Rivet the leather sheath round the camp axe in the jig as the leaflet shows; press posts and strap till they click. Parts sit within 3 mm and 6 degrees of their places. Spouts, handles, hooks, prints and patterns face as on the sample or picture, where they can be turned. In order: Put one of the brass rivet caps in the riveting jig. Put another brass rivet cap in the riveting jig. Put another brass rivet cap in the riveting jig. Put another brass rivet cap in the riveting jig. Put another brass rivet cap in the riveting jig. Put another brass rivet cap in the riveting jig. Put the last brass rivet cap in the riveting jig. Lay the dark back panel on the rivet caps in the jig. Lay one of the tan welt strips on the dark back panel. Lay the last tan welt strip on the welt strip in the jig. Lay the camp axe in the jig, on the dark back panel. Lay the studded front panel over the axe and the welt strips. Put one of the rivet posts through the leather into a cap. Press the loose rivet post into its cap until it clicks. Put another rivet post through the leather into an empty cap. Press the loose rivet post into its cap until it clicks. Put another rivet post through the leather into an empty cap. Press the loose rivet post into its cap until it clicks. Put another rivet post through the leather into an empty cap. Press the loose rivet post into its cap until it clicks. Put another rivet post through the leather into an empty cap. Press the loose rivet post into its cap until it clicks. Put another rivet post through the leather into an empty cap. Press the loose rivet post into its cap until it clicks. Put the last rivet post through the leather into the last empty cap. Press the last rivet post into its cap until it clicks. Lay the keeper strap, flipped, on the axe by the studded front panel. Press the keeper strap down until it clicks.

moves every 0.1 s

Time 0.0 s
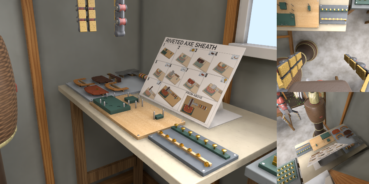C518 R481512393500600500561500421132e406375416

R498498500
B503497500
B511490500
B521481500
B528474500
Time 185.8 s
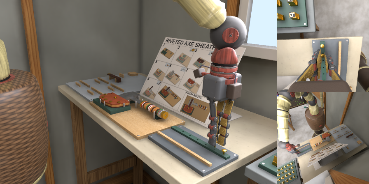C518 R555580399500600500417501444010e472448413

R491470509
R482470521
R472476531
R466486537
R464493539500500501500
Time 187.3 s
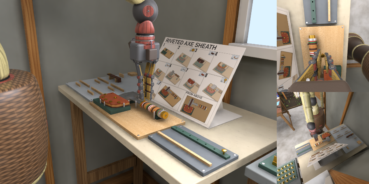C518 R508569455501600500417500444010e442420441

R464499540
R466500538
R470504533
R476508527
R485510517
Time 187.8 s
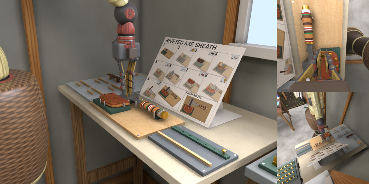C518 R490572475500600500417500444010e434418450

R492510508
R497506502
R499501499500500500500
hold
hold
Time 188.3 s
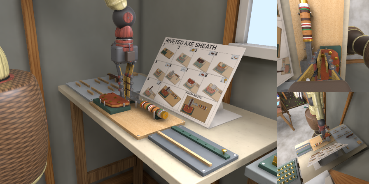C518 R489575476500600500417500444010e435419452

hold
hold
R500499499
R500499499
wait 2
R500501499
R500504499500500501500
R500507499
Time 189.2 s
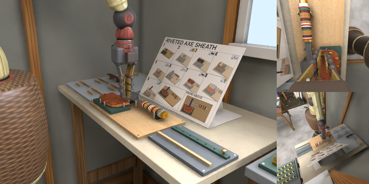C518 R489576476500600500417499444010e437420453

R500507499
R499504499
R499501499
hold
hold
R499500500
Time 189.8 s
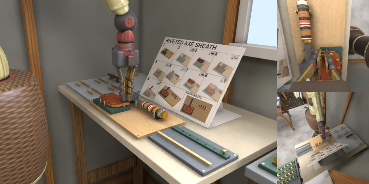C518 R490578476499600500417499444010e438422453

R499501500500500500510
R499501499
R499500499
hold
hold
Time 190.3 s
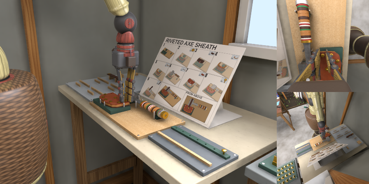C518 R490579476499600500417499444020e439422453

hold
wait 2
R501496500
R501494501500500500480
R501494501
R500496500
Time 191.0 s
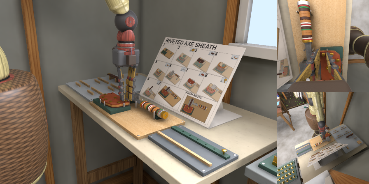C518 R490578476499600499417499444019e438422453

hold
hold
hold
hold
hold
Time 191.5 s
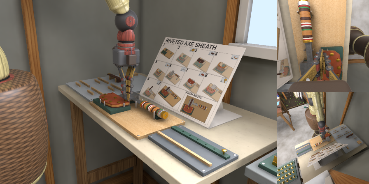C518 R490578476499600500417499444000e438421453

hold
R499502499
R499506499
R499509499
R499511499
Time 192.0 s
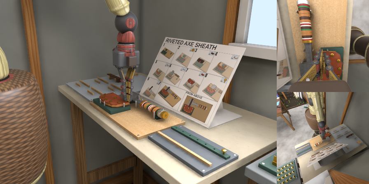C518 R490579476499600500417499444000e439422454

R499515499
R498519499
hold
R498519499
hold
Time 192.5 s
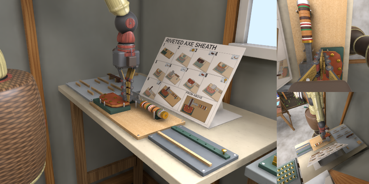C518 R490579476499600499417499444000e440423454

hold
R498512499
R499505498
R502493495
R507482490501500500514
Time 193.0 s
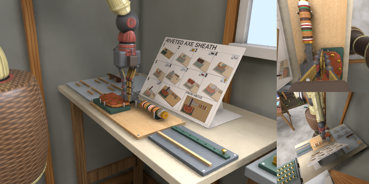C518 R491579476499600499418499444000e439423453

R516477478
R524481465500500499500
R532490458
R536496456
R538499456
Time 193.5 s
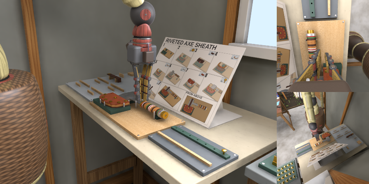C518 R507572456499600500417500444017e442421443

R538499456
R536499456
R535499455
R536498456
R537499456
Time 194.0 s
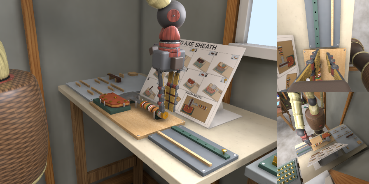C518 R527572432499600500417499444020e453427431

R537499456
R536499456
R536498456
R536498457
R536500457
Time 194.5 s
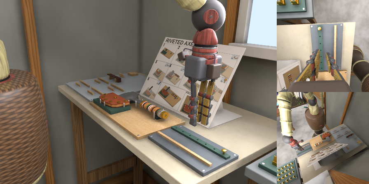C518 R547572408499600500417499444020e464437419

R535503458500500499500
R530508463
R523513471
R513516483
R505513493
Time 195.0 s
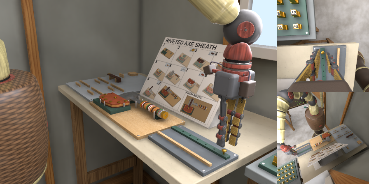C518 R560579392499600501417499444020e474450410

R500507499
Re505502500
hold
hold
R498503501500500499500
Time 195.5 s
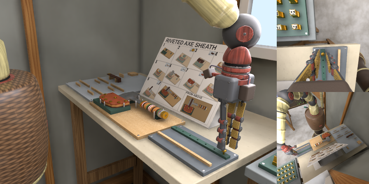C518 R560580392500600500417500444020e475451410

R498506501
R498507501
R499505500500500500488
R498504500
hold
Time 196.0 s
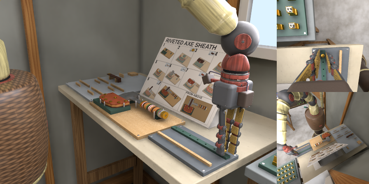C518 R560584393500600500417500444020e476453409

hold
R499498500
hold
hold
hold
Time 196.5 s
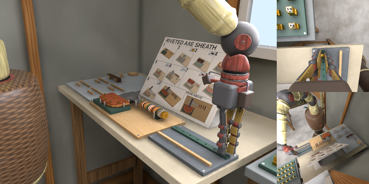C518 R560584392500600500417500444010e476453409

hold
R498498500500500499497
R498497500
R498491500
R498483501
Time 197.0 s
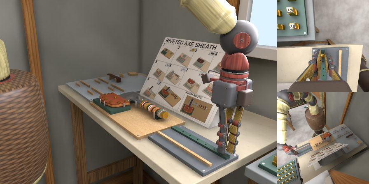C518 R559583392501600500417501444010e475452409

R495472506
R489466513
R478470526
R468479537
R463489543
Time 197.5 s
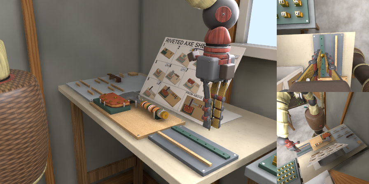C518 R551570403501600500417501443010e467438416

R463495545500500501500
R463499545
R463498544
R462498544
R461498544
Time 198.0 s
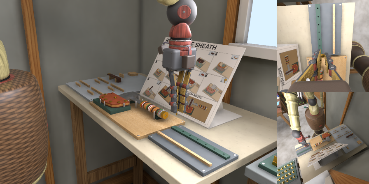C518 R530570429501600500417500444010e456428428

R462498545
R462498545
R463498544
R462498544
R463498545
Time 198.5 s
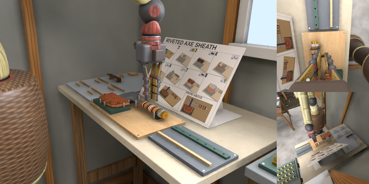C518 R513569451501600499417500444010e445421440

R462498545
R463499544
R463498544
R463498545
R463499545
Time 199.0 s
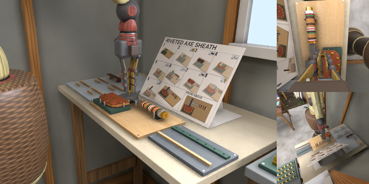C518 R491569478501600499417501444010e434417451

R463499544
R464500543
R468503539
R473508532
R483511521
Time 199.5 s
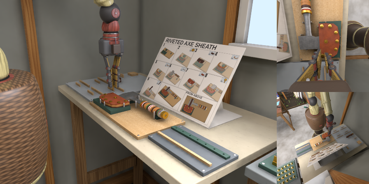C518 R475571497501600499418500443010e427417462

R491511511
R497506503
hold
hold
R500498499500500500500
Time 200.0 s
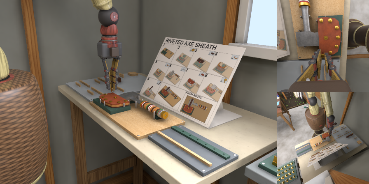C518 R473575500500600500417500444010e427418464

R500499499
hold
hold
hold
R500498498
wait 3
R500501499500500501500
